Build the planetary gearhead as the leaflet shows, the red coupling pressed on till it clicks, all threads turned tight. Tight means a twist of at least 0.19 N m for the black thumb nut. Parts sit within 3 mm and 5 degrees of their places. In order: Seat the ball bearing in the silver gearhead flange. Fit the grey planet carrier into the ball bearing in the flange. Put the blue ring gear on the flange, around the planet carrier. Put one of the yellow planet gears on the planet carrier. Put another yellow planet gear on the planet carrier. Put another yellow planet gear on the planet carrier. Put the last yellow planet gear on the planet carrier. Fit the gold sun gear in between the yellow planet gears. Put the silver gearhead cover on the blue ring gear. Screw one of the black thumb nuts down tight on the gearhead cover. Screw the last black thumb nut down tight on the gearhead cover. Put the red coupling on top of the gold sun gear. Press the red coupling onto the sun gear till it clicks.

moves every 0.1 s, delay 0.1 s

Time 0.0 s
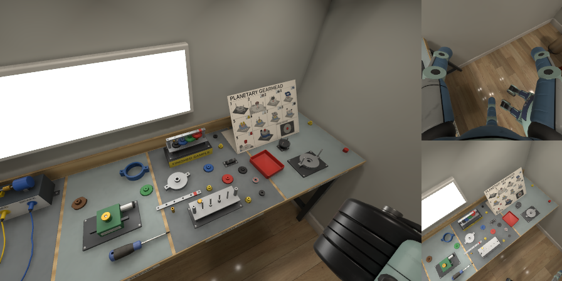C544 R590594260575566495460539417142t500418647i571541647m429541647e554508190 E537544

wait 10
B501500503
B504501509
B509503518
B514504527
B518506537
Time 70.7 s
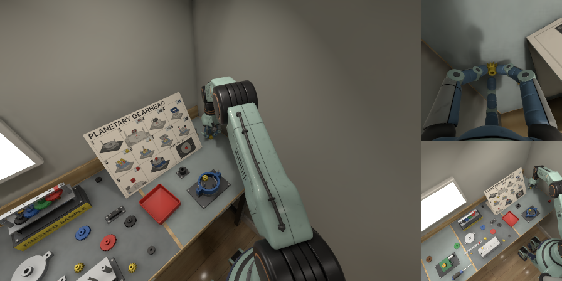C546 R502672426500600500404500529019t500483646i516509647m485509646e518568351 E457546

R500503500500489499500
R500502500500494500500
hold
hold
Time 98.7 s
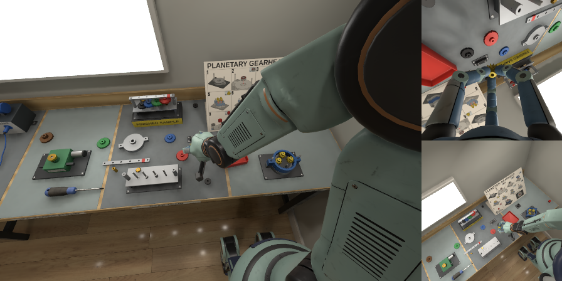C558 R490640333462579549438439549012t500489646i513508647m487507647e538512274 E494558

R532501550500525511500
R541501543498526510500
R547501536497527510500
R551501528496527510500
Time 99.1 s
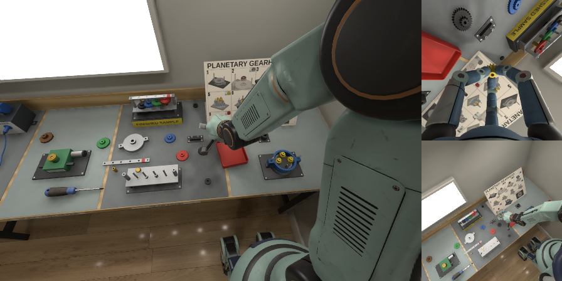C558 R505640354471574561471433568012t500489646i513508647m487507647e540515281 E494558

R554501522496527510500
R557501513497527510500
R559501505497527510500
R558501493497526510500
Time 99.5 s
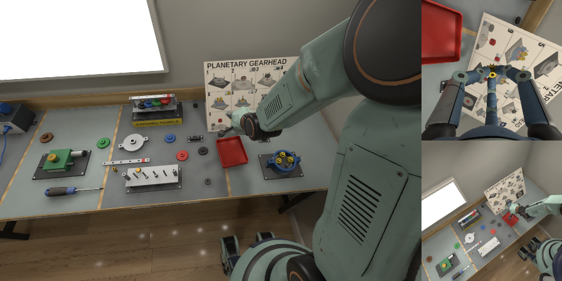C558 R530640362486574566511435575012t500489646i513508647m487507647e546516284 E494558

R555501483496525510500
R550501472492525509500
R543501465488524508500
R535500464480521506500
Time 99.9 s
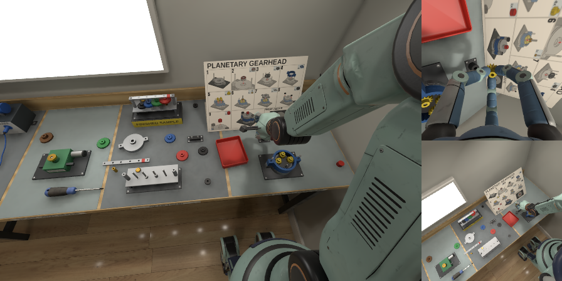C558 R553640353499578562548446569012t500489646i513508647m487507647e553513279 E494558

R526500467473517505500
R523501468470515505500
R525502466469515504500
R528505462472516505500
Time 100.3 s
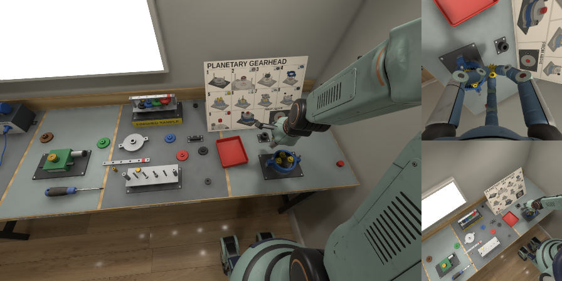C558 R565641337504596528569477569012t500489646i513508647m487507647e555509271 E494558

R527510461478515506500
R519514471486510504500
R510516484493506501500
R504513492497504500500
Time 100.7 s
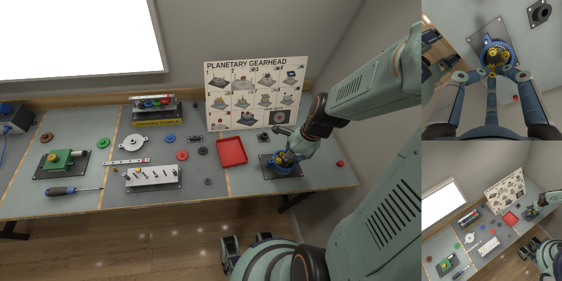C558 R574645323500600502582499558012t500489646i513508647m487507647e559510274 E494558

R502508496
hold
hold
R500500500
hold
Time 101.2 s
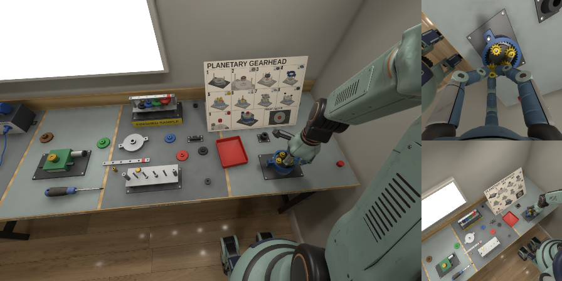C558 R575648321500600500583500556012t500489646i513508647m487507647e560512277 E494558

hold
R500501500500501499500
R500503501501503498500
R500505501501503498500
R500506500
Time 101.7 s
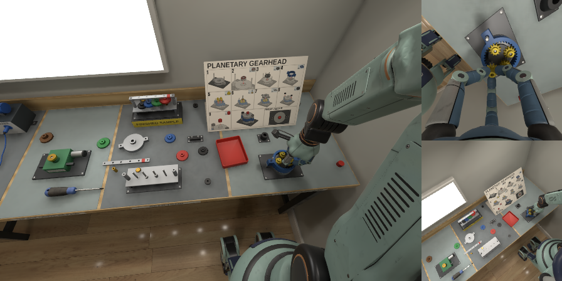C558 R575649321502600501585498553012t500489646i513508647m487507647e560512277 E494558

R500505500
R500505500
R500505500
R500506500
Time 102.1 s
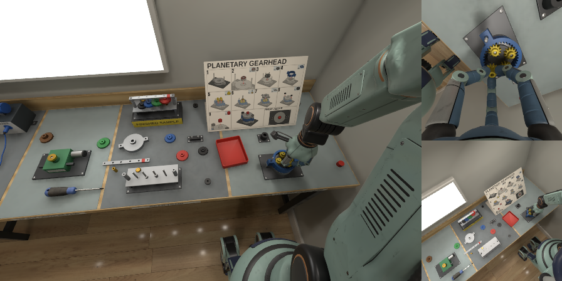C558 R575651321503600501585497553012t500489646i513508647m487507647e561513279 E494558

R500506500
R500505500
R500505500
R500505500
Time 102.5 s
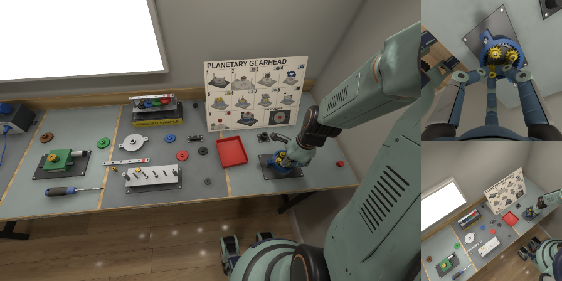C558 R575654321503600501585497553012t500489646i513508647m487507647e561514282 E494558

R500506500
R500506500
R500504500
R500503500
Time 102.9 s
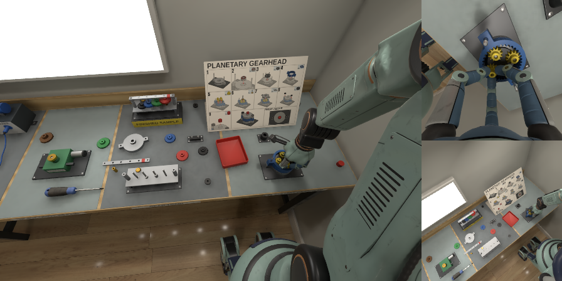C558 R575656321503600501585497553012t500489646i513508647m487507647e562515284 E494558

Rt500509495i487492492m514492492
Rt500503498i493496496m507496496
Rt500496500i500500499m500500499
Rt500494500i503502499m497502499
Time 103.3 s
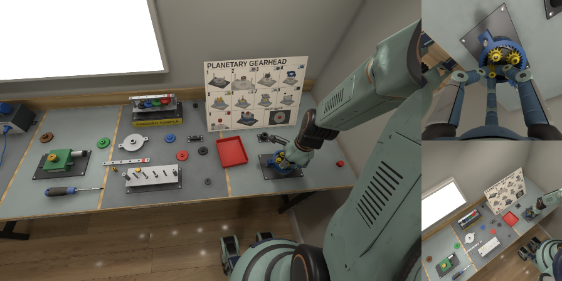C558 R575657321503600501585497553012t500488646i513508647m487507647e562516285 E494558

Rt500493501m497502500
Rt500493501
hold
Rt500495501
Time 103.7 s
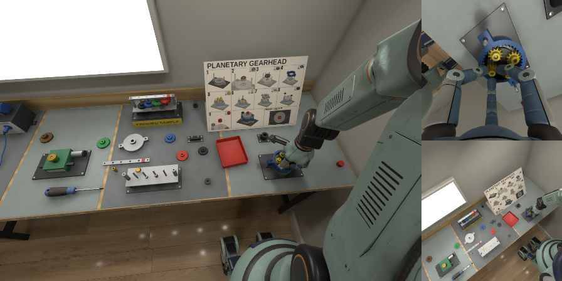C558 R575657321503600501585497553019t500483646i516509646m484509646e562516284 E494558

hold
hold
R500489499t500497502
R500476500
R502463502502498500500t500502500
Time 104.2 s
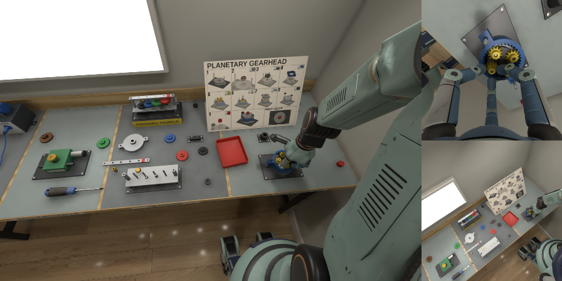C558 R575653321503600501585497553022t500479647i516509646m484509646e561515282 E494558

R506455505505495499500
R514455513513493494500t500503499
R522460521521491488500
R527473526526491485500
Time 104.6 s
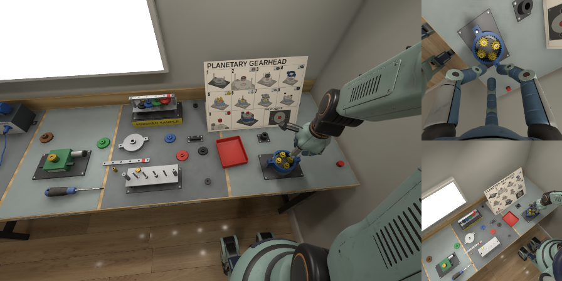C558 R580635326508598516579484559021t500481647i516509646m484509646e558507265 E494558

R530486529527491485500
R534495535523490485500
R539499539517490483500
R543501541510490483500
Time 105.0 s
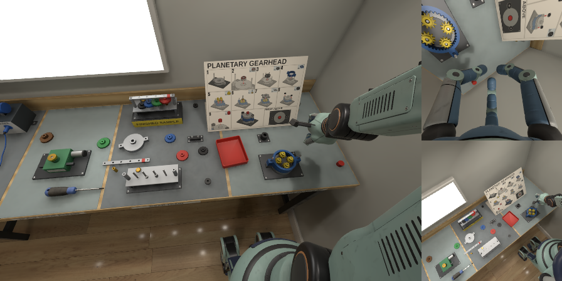C558 R593629341523583552563447557020t500482647i516509646m484509646e557506261 E494558

R544501542505491484500
R543501544502491485500
R541503544499490486500
R535508547498490488500
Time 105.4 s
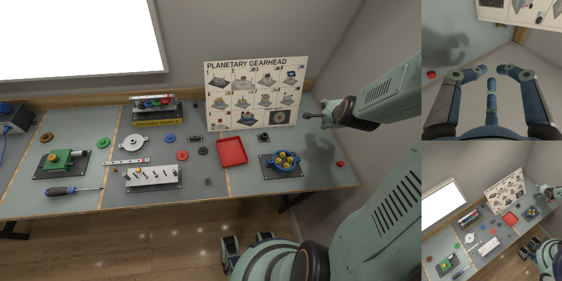C558 R612628360533573561540431561020t500482647i516509646m484509646e565512276 E494558

R528513550496491490500
R515519550489491496500
R503521544481492503500
R497518533480494507500
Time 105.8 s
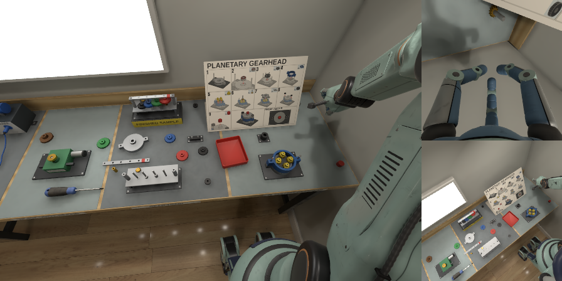C558 R622635381531577556524437574020t500482647i516509646m484509646e573522291 E494558

R495514522483496508500
R493511515486497509500
R493510513487497511500
R493510513489496513500
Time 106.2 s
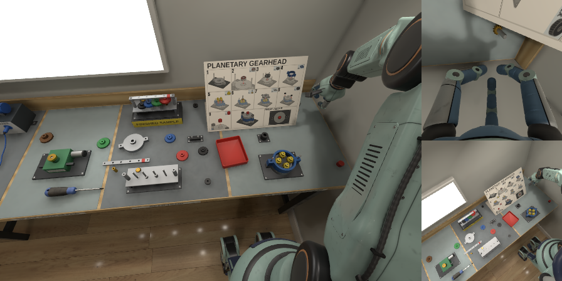C558 R619641390517592535525461589020t500482647i516509646m484509646e578533302 E494558

R494511512490496513500
R494511511491496514500
R493511511492496514500
R492512514493495514500
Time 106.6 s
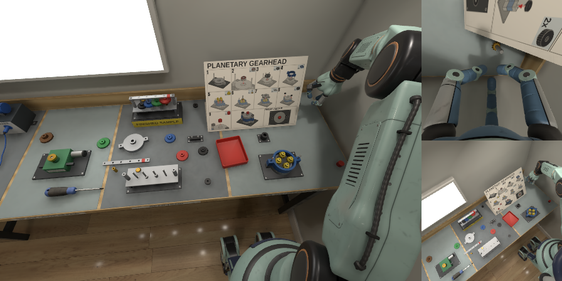C558 R616645395495598521526481595021t500482647i516509646m484509646e583545310 E494558

R491514515494494514500
R491514514496495509500
R492511512498497504500
R493507509499499502500
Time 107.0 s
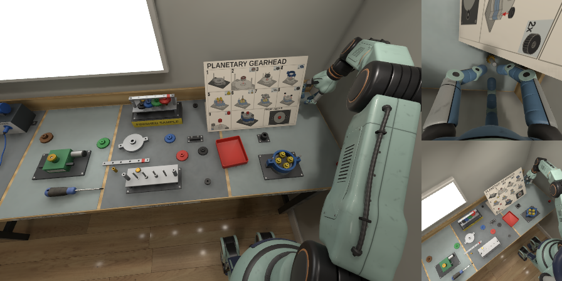C558 R611651401479597512521492597021t500482647i516509646m484509646e589562318 E494558

R496505505
R499503503500500501500
R500501501
hold
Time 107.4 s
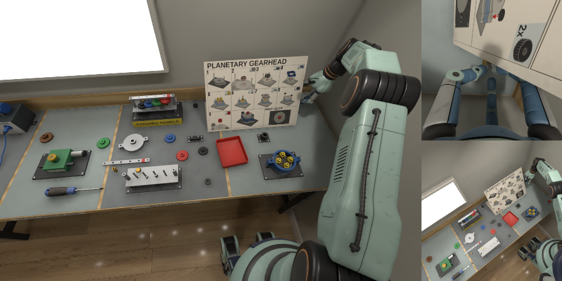C558 R610653403477597511521494598021t500482647i516509646m484509646e589568320 E494558

hold
hold
R500508500
R500516500
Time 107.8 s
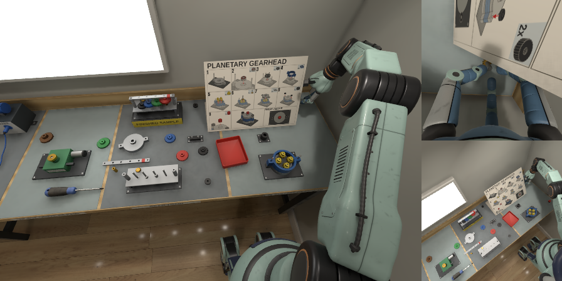C558 R610653403477597512521493598021t500482647i516509646m484509646e590568320 E494558

R499520500
R500520500
R500519500
R500517500
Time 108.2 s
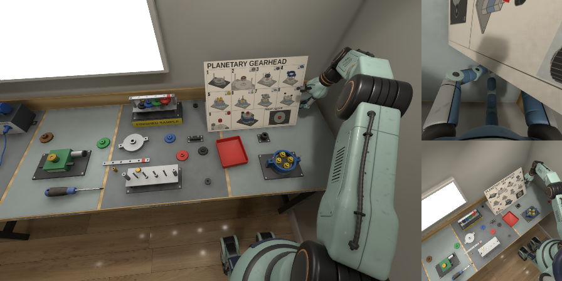C558 R610662403477597511521494598021t500482647i516509646m484509646e590572321 E494558

R500510500
hold
R500500500
Rt500505500i497498500m504498500
hold
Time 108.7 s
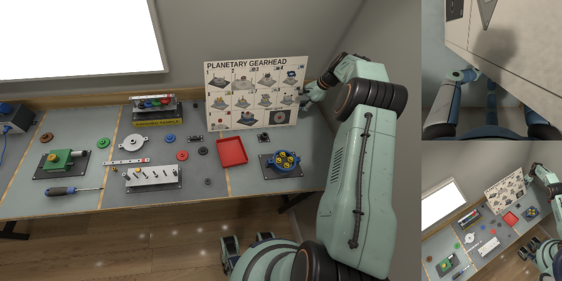C558 R610665403477597511521493598021t500482647i516509646m484509646e590575322 E494558

Rt500505500i496498500m504498500
Rt500505500i496498500m504498500
Rt500505500i496498500m504498500
Rt500505500i498499500m501500500
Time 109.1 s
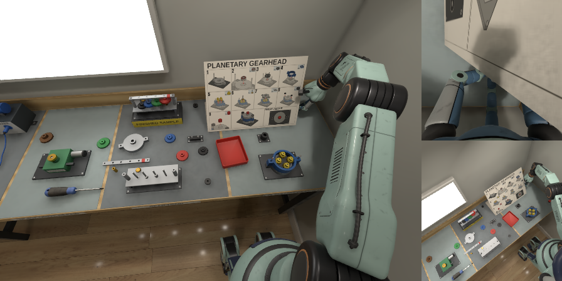C558 R610665403477597511521493598011t500488647i512507646m488507647e590575322 E494558

Rt500503498i496497497m505497497
Rt500507496i490494494m510494494
Rt500510493i486491491m514491490
Rt500510494i487493492m514492491
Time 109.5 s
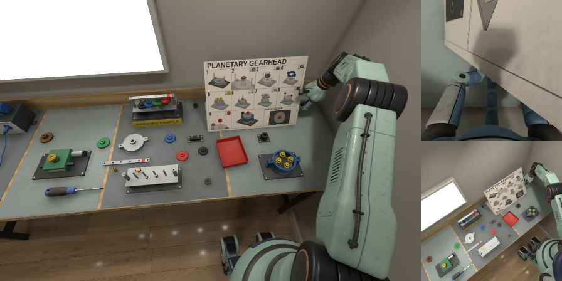C558 R610665403477597511521493598008t500490647i511507646m489506647e590575322 E494558

Ri488493493m513492492
Rm513493493
hold
hold
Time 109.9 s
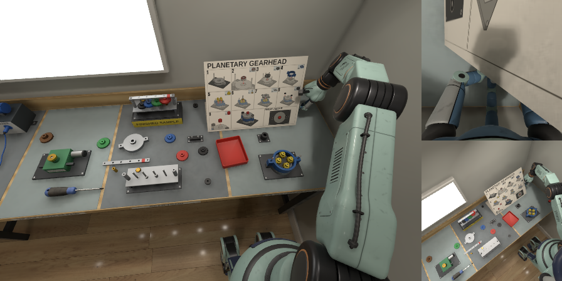C558 R610665403477597511521493598006t500490646i511506646m490506646e590575322 E494558

R501489498500500499500
R503478496501500498500
R507474493503500494500
R509475491504501490500
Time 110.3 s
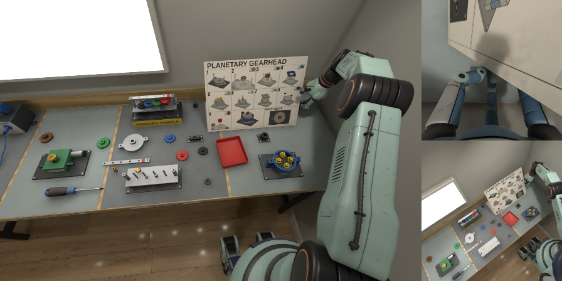C558 R610661402478597512521492598006t500490646i511506646m490506646e590570321 E494558

R509477491505502487500
R508480491505502486500
R506483492506502486500
R506484493507501485500
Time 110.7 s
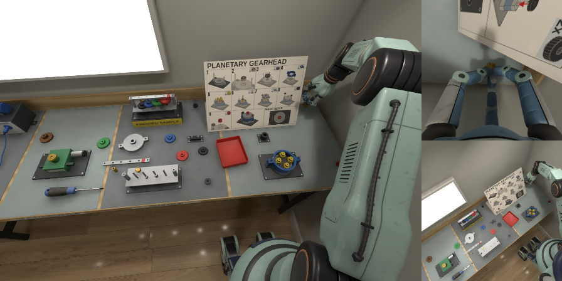C558 R615651399496598520520482596006t500490646i511506646m490506646e585553315 E494558

R506483492508500486500
R506483491510500487500
R508482491512500489500
R509480490513500491500
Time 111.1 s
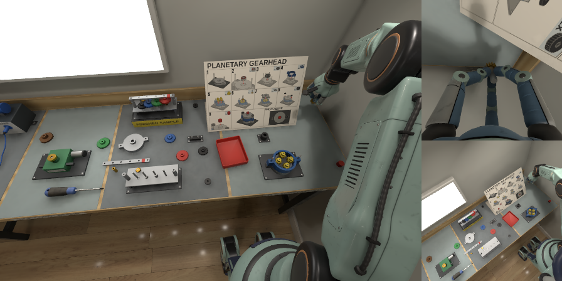C558 R618644395517593532515465592006t500490646i511506646m490506646e579539308 E494558

R513472485515500491500
R517463481515500490500
R518456476510500491500
R514454472504500493500
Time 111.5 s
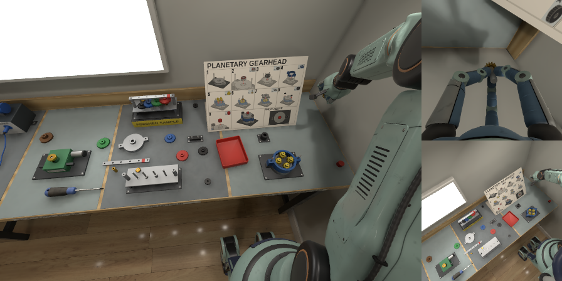C558 R624631390529581552509444583006t500490646i511506646m490506646e575527296 E494558

R501461465500499496500
R485470458
R472482457498499501500
R463492458498498502500
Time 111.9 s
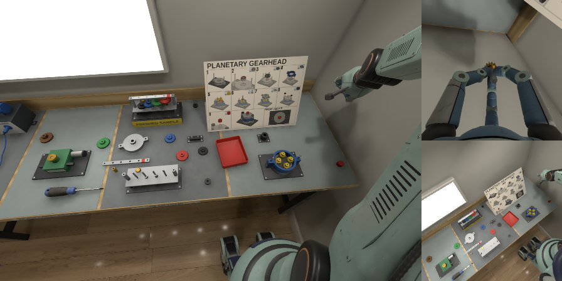C558 R624614375534576555504441580006t500490646i511506646m490506646e569514280 E494558

R459499460498498503500
R458501461497498504500
R457501462497498504500
R456501461498497505500
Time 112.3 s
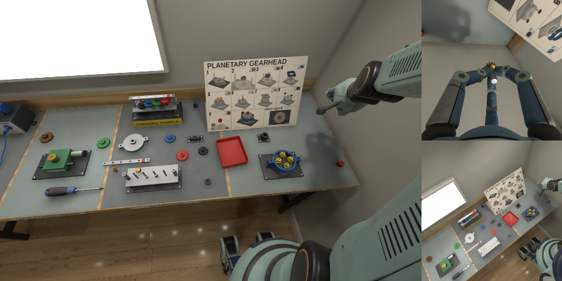C558 R607612356529579554503443582006t500490646i511506646m490506646e559507263 E494558

R456502462498497505500i488494494m513492492
R456506462496497506500
R460515467487498508500
R466525473478499511500
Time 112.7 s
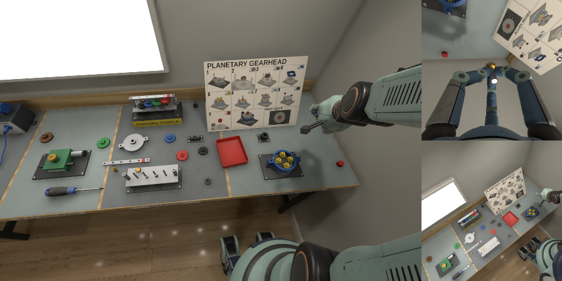C558 R589613339522582553504445584006t500490646i510506646m490506646e552503246 E494558

R476534482473499514500
R484541488474498518500
R491546492480496523500
R496547495487496525500
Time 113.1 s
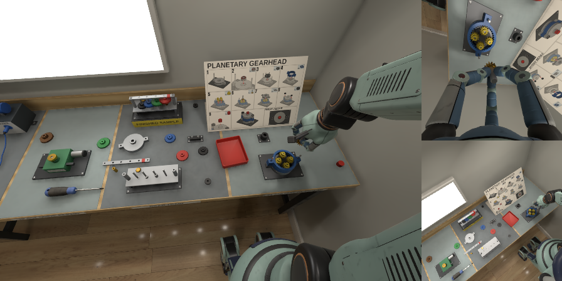C558 R577627328503598521510479597006t500490646i510506646m490506646e555505257 E494558

R499538498494497518500
R500524500499498508500
R499515499t500509495m514493491
R499509500500500501500
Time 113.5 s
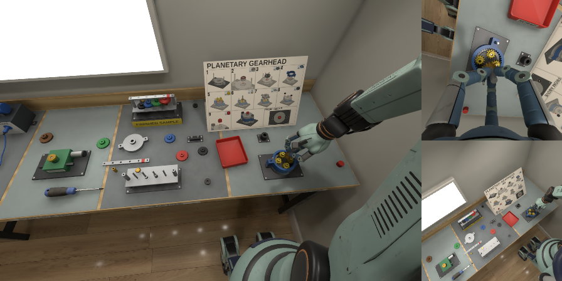C558 R575643327477597509509493599006t500490646i510506646m490506646e565512276 E494558

hold
hold
hold
hold
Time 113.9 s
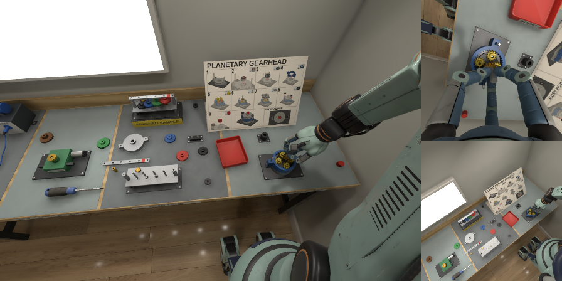C558 R575646327476597509509493599006t500490646i510506646m490506646e566513279 E494558

hold
R499501500500499497500
R497503500501498492500
R497504500501498491500
R498504500
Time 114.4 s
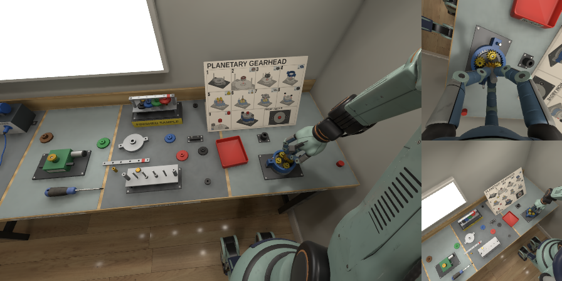C558 R574646327481598509507492599006t500490646i510506646m490506646e565513278 E494558

R500504500
R501505500
R500505500
R500505500
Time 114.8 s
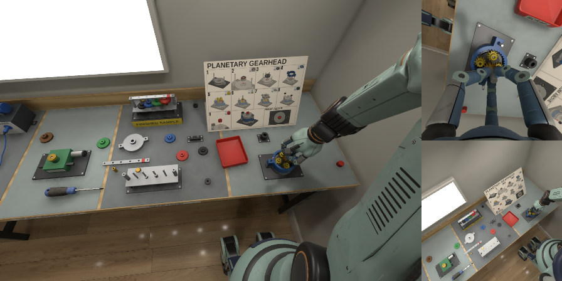C558 R574648327485598509506492599006t500490646i510506646m490506646e564513279 E494558

R500505500
R500505500
R500505500
R500505500
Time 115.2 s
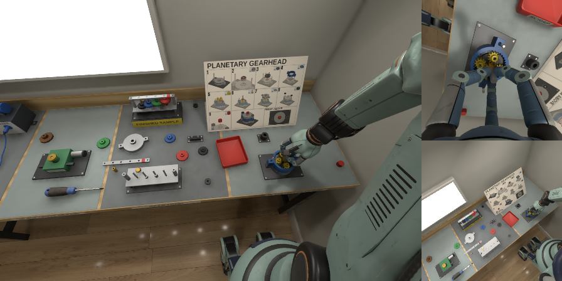C558 R574651327485598509506492599006t500490646i510506646m490506646e565514281 E494558

R500504500
R500504500
R500504500
R500503500
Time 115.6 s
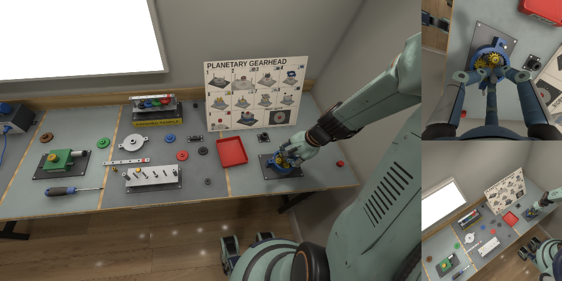C558 R574653327485598509506492599006t500490646i510506646m490506646e566515283 E494558

R500502500t500505498i494497497m507497496
Rt500501500i499500500m501500500
Rt500498500i502501500m498501500
Rt500496500i504502500m497502500
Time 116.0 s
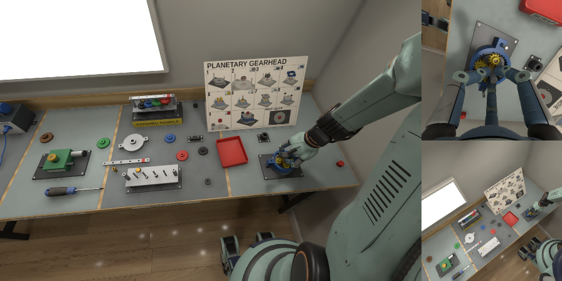C558 R574654327485598509506492599008t500489646i511507646m489506646e566516284 E494558

Rt500496499m497502499
hold
Rt500497500m498501500
Rt500497501
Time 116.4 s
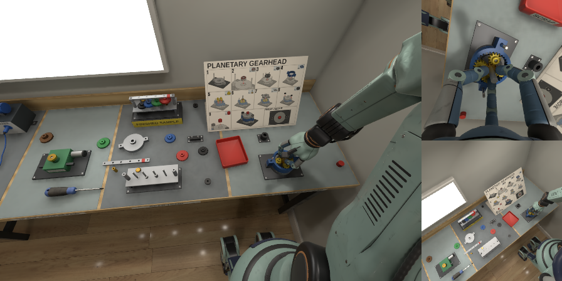C558 R574654327485598509506492599016t500485646i514509646m486508646e566516284 E494558

hold
hold
R500488500i501500500
R500475500
R499466499
